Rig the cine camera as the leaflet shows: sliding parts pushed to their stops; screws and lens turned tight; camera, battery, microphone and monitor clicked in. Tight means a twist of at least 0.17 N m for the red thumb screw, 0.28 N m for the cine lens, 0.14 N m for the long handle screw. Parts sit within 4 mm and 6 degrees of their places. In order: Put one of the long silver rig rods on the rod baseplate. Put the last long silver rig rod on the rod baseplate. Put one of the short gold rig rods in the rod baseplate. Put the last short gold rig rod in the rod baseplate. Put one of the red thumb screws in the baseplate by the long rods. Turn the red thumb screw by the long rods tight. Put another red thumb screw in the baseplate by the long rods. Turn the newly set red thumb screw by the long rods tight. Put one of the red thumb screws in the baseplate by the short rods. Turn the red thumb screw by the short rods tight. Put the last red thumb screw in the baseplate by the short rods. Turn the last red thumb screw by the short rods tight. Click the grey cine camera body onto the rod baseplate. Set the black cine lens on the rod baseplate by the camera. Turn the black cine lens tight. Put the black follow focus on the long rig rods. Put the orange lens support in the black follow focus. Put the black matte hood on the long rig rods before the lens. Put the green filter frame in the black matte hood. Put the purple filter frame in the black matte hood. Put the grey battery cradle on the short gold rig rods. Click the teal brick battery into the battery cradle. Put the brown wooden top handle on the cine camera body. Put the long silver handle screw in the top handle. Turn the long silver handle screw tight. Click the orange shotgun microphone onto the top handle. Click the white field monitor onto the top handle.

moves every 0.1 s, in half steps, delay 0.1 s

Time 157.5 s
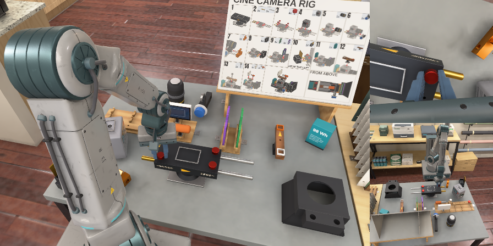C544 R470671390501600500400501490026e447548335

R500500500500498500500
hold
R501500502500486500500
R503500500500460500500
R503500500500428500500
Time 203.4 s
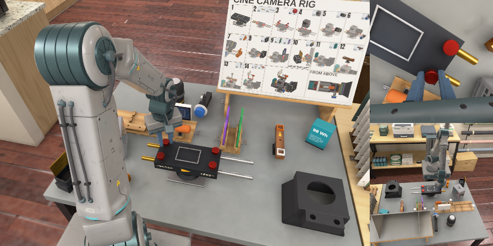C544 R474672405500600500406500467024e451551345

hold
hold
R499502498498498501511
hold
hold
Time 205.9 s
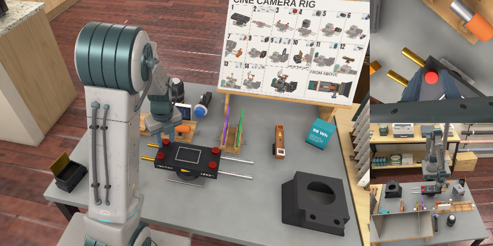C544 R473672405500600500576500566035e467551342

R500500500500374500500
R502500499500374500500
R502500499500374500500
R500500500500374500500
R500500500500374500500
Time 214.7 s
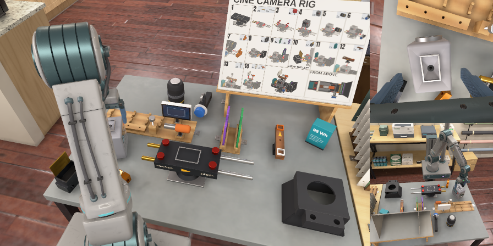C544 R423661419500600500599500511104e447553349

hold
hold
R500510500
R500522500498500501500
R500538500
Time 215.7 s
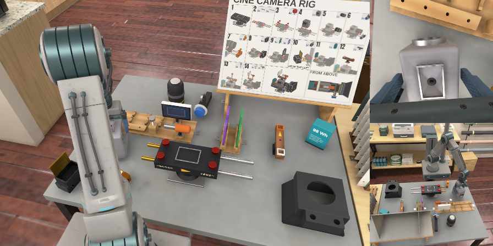C544 R423675419499600500599501511104e445558357

R500514500
hold
R503500500
R503500500500500500460
R500500500500500500460
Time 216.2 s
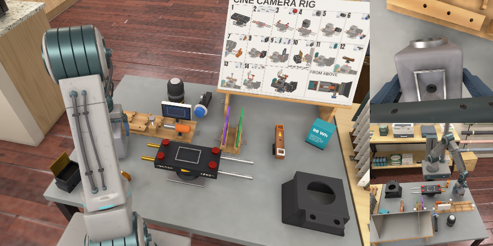C544 R423677419499600500599501511099e445559358

R500498500500500500460
R500498500500500500490
R500498500500500500490
R500498500500500500490
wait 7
R499496498
hold
hold
R500482500500502500500
R503464500500508500500
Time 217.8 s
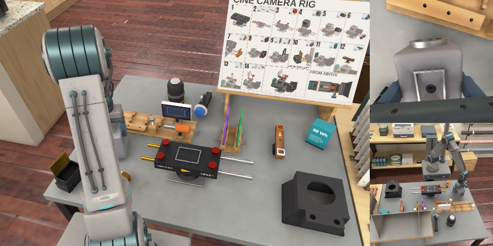C544 R423677419500600499599500511084e445558358

R509436498502520499500
R519412492500532500500
R537396484501546502500
R557396477501560502500
R575406470500570500500
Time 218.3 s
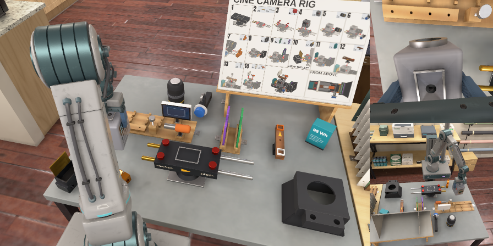C544 R430657417499600500598501479084e448551344

R586420465500574500500
R595438463500576500500
R602450460500576500500
R605462460499578498500
R604472458499578498500
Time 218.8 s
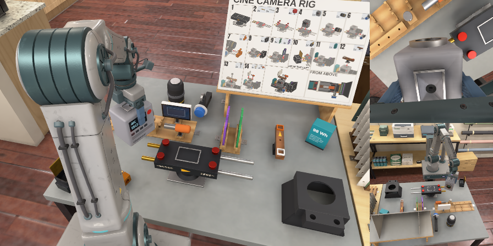C544 R453642408499600500564500423084e454546328

R605484457500576500500
R605492457502574499500
R605504457500574500500
R601514461499572498500
R586524465499562498500
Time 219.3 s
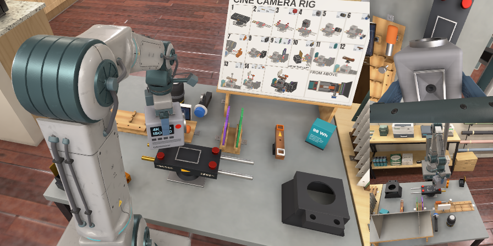C544 R480643397499600500503500400084e458545321

R570528471500548500500
R547524481500532500500
R529516488500520500500
R510506497
R503500497500504500500
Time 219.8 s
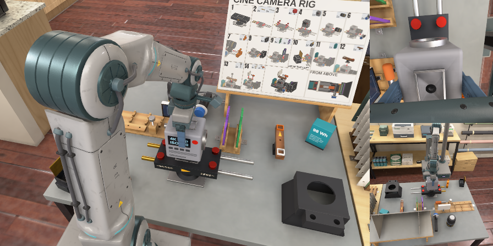C544 R491649393499600500476500403084e460545323

hold
hold
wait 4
R499496498
hold
hold
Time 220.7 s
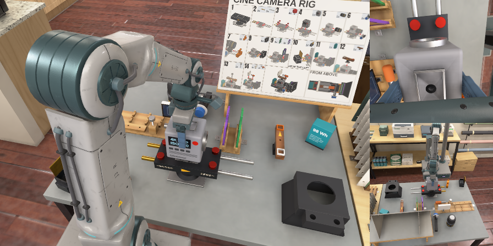C544 R491649393499600500476500403084e460545324

hold
R502500499
R502506499500500497500
R502510499
R499510498
R499510498
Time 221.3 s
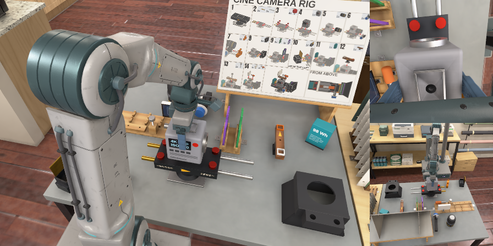C544 R491652393500600500476500403084e460545325

R500506500
R500504500
R499502498
hold
hold
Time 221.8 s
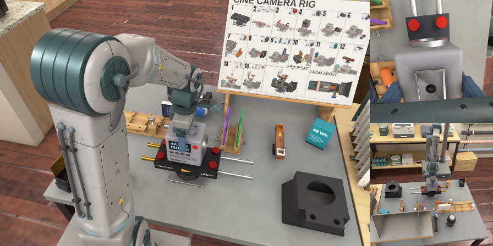C544 R491654393500600501476501403084e460545326

R499504498
R499506498
R499512498
R500516500
R500520500
R500522500
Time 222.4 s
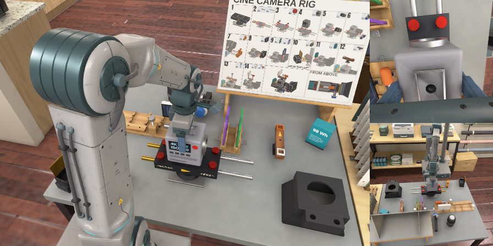C544 R491654393501600501476501403084e460545326

hold
R499520498
hold
hold
R499514498
R499506498
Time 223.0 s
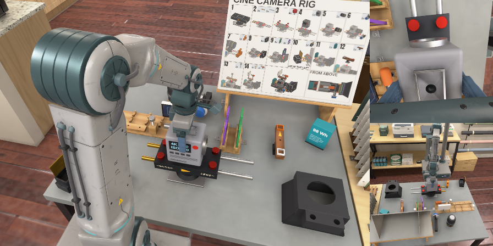C544 R492654393500600500476500403084e460546327

R499498498
R499490498
hold
hold
hold
R499494498
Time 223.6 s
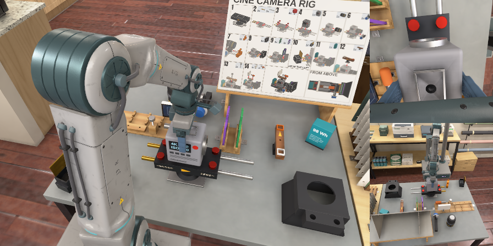C544 R492654393500600500476500403084e460546326

hold
hold
R499498498500500500516
hold
hold
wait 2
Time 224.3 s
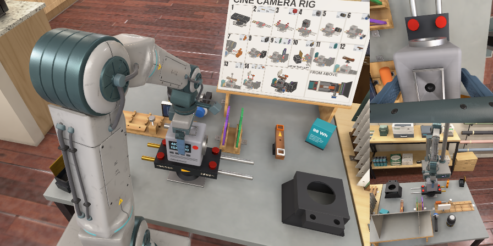C544 R491654393500600500476500403100e460545326

hold
R500486500
R500468500
R500450500
R500440503500498500497
R499438511502490496500
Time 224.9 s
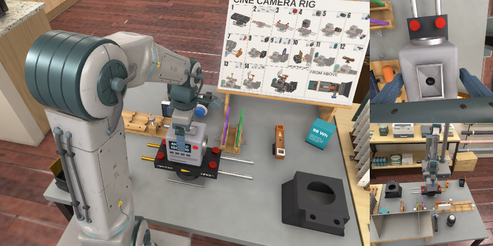C544 R491647393500600500476500403100e460545321

R497444518501480492500
R493454535500464487500
R489464552500448482500
R488474566497434479500
R486480570493428477500
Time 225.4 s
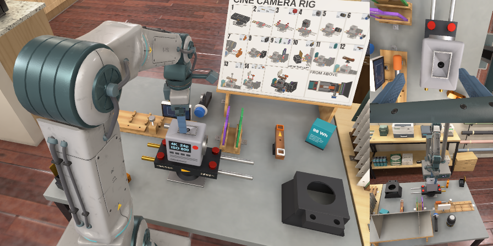C544 R490635401510599502505502400097e458545322

R486486573488428474500
R484490574487428472500
R486494573484428472500
R486498573482428470500
R487502574480430470500
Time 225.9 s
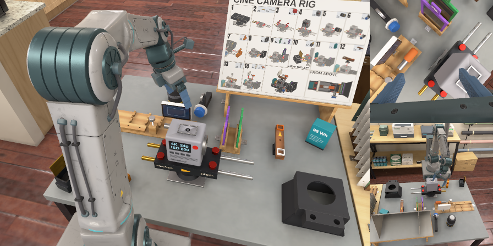C544 R486632419531595504562483423097e456548335

R486504576477432470500
R487508574473434468500
R486510576471436467500
R486512576470436465500
R486514576469438464500
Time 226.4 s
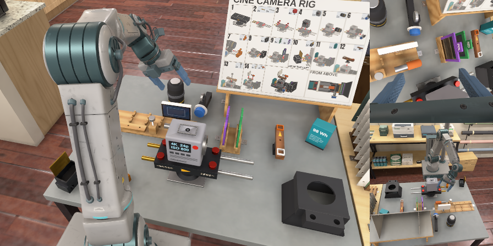C544 R482633438553585508583450476097e451554352

R486518573466440463500
R486522573463442463500
R486526573460444460500
R486530573459448459500
R485534571458450457500
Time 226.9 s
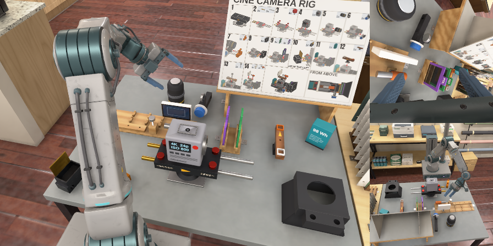C544 R479639456572568515560428535097e445566368

R485538568456452458500
R485544566455454457500
R488548563452456457500
R488558560451458455500
R489564554450460454500
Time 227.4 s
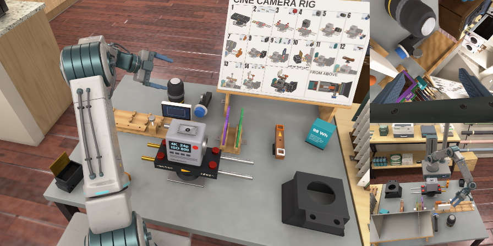C544 R475650473585546524510439579097e437583383

R489572549448464455500
R490578540449468456500
R495580531452472459500
R496576520457476466500
R498558513467482473500
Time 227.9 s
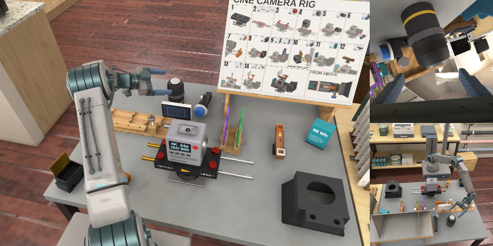C544 R472668484591525534469483594097e430604393

R500540506477488483500
R500522503488494492500
hold
R500502500
R500500500500500500500
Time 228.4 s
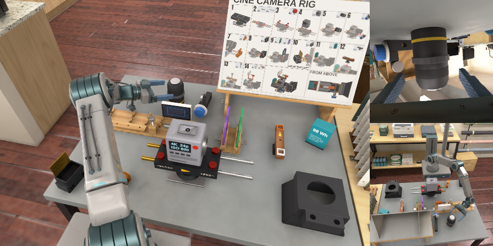C544 R472676485590520537462500592097e429609394

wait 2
R507504502
R514510504
R526520509
R535524513
R539528514
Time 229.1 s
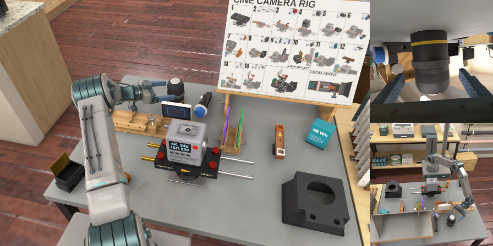C544 R475679486591520537462500592097e431612396

R536526514
R529520512
R521514509
R507508505500498500500
hold
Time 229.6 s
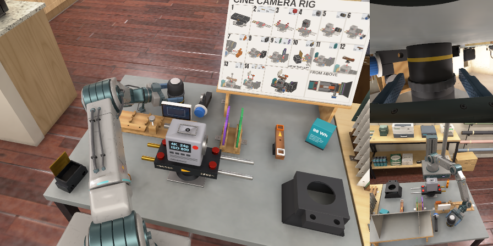C544 R483684489591520537462500592097e434617398

hold
hold
R502500499500500500460
R500498500500500500460
R503498500500500500460
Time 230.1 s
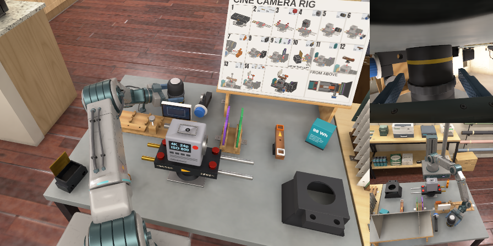C544 R483684489590520538461500592078e434617398

R502498499500500500490
R502498499500500500490
R500498500500500500490
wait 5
R507488499504502502500
R513476497508506506500
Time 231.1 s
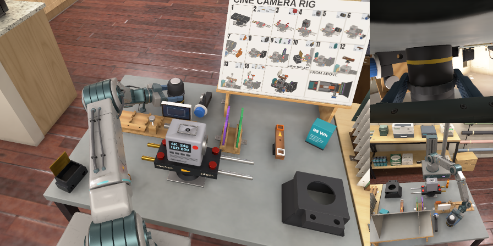C544 R483684489590521538461499592078e434616398

R531460487517512514500
R543448474526520525500
R554438456537528534500
R554432440544534542500
R555432429548538543500
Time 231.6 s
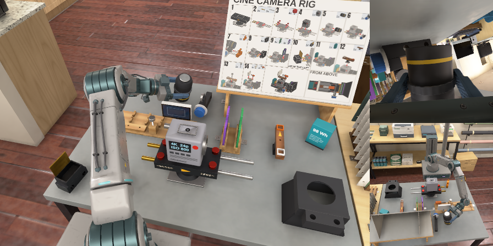C544 R494671481590534528483469594078e441599393

R550432426549540545500
R544438425549542542500
R538440425551544541500
R536444425551544541500
R534444426549544539500
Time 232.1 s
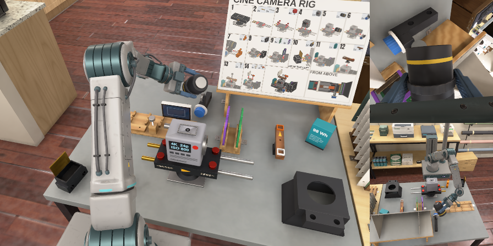C544 R505656463581557516532435569078e452575379

R532448427551546538500
R531452429550548536500
R529454430550548536500
R529456430550548536500
R527458430548548535500
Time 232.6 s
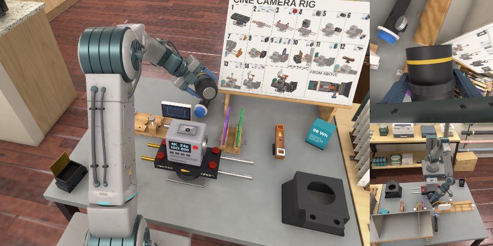C544 R513645445565574516573433516078e459559359

R527462430547550533500
R524464429547550533500
R524468429546552535500
R525472428546552535500
R525476428546554535500
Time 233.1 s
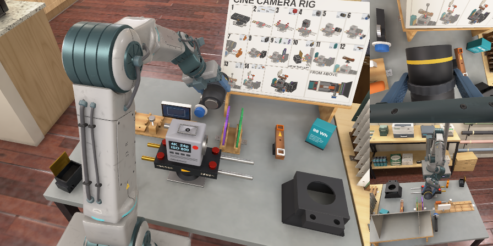C544 R519637428549584523583463457078e462549339

R524480427543554534500
R521484426540556534500
R521494426540556534500
R520504425537558534500
R519518421533560535500
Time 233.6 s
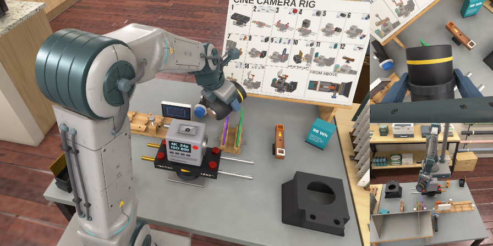C544 R525635409537587533554509416078e462545322

R516530420530562535500
R512552421523562533500
R507566425516562531500
R501580436508556528500
R497580450501550523500
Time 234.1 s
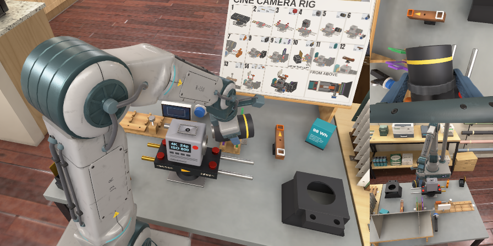C544 R528648391530590532499534406078e463544318

R496566464497536515500
R496546477496524511500
R497522487
R499508493500504503500
hold
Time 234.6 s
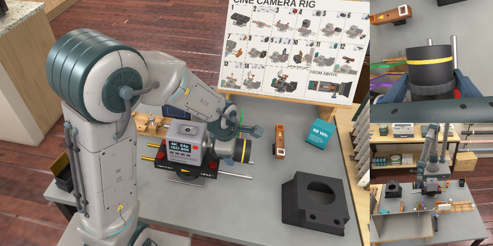C544 R527659385528593525478531408078e465545323

hold
hold
R496498501
R489498502
R484498503
R484498503
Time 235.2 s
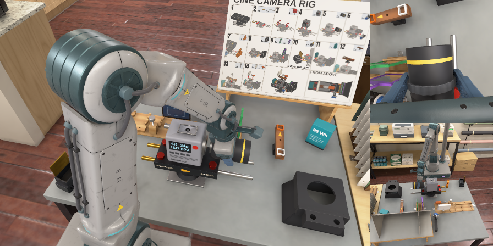C544 R526660385528593525478531408078e465545323

R487498503
R489498502
R491496502
R493496501
hold
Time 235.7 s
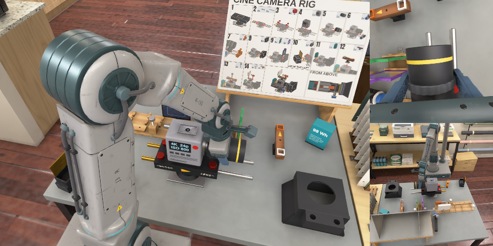C544 R523660386528593525478531408078e464545322

R496498501
hold
hold
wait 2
R497496500
R496496501
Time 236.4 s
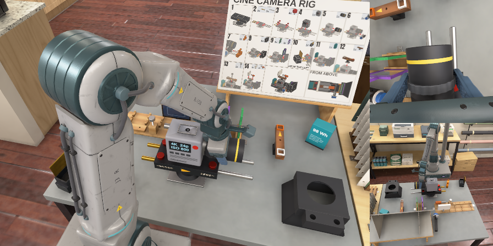C544 R523660386528593525478531408078e464545322

R494496500497502500500
R497496500496500501500
R497496500491500502500
R497496500485500505500
R499496498478500505500
